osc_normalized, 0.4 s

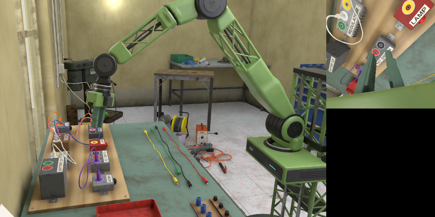R 933 115 989, 17 16 -97, -59 -78 -23, 21. Base. Camera 882 1216 1374, -18 -95 -27, -98 18 2

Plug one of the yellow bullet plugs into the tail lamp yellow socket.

[-0.416, 0.317, 0.005, 0.298, 0.249, -0.222, 0.59, 0.000, 0.000, 0.000]
